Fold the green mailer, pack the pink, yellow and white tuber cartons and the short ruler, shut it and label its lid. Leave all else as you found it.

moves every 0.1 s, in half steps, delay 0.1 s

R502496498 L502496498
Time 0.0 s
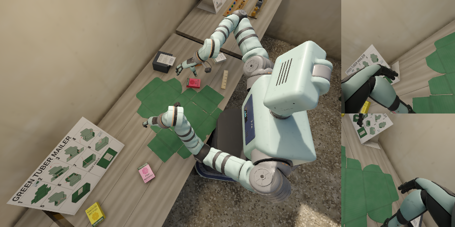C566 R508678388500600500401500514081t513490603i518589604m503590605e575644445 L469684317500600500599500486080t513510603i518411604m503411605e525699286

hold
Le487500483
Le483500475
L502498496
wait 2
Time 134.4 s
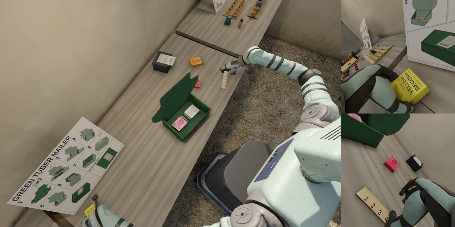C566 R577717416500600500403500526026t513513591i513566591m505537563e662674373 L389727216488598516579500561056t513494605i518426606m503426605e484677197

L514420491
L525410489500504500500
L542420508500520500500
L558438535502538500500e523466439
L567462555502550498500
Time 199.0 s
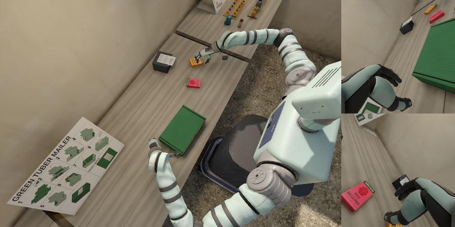C566 R532698427487599503402487512040t513513605i518565605m503565605e634661427 L468699293500600500548500412039t513486605i518435605m504434606e510673208

R408490537508522532500
R408490537507522530500
R415490532505522528500
R449494519505514518500
R484496505
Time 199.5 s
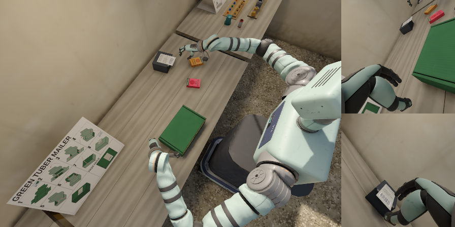C566 R506696437463592512413461530040t513513605i518565605m503565605e616673423 L468699293500600500548500412039t513486605i518435605m504434606e510673208

R500496500502502504500
hold
hold
hold
hold
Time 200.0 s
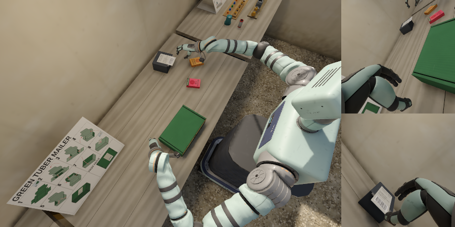C566 R503696438461591515415458532040t513513605i518565605m503565605e614675422 L468699293500600500548500412039t513486605i518435605m504434606e510673208

R502496502
hold
R502496502
hold
hold
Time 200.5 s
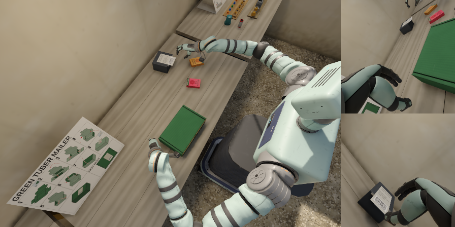C566 R503696439461591515415458532040t513513605i518565605m503565605e614674422 L468699293500600500548500412039t513486605i518435605m504434606e510673208

hold
R502496498e500484506
Re503454516
Re501434518
Re497428516
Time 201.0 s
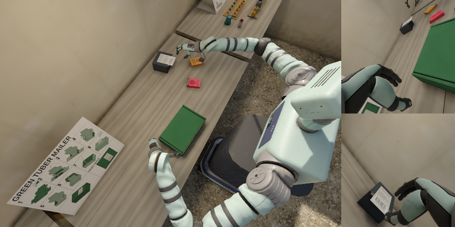C566 R503696439461591515415458532040t513513605i518565605m503565605e614670423 L468699293500600500548500412039t513486605i518435605m504434606e510673208

Re495430512
Re490436506
Re488438503
Re482442499
Re482446497
